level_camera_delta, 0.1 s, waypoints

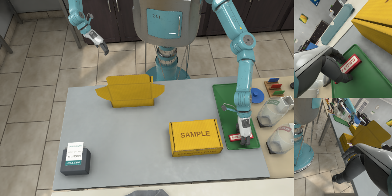R -323 1027 1003, 6 100 6, 74 0 -68, 69, tips 15 5 125, 21 89 125, 4 89 125. L 418 1150 480, 11 99 0, -15 2 99, 52, tips 16 -13 125, 21 -80 125, 4 -80 126. Base. Camera 1950, -4 84 53, 100 5 0

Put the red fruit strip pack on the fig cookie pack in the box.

R500500500499499501501t500500500i500500500m500500500 L501501500499500499485t499493500i500508500m500509500 B500499500
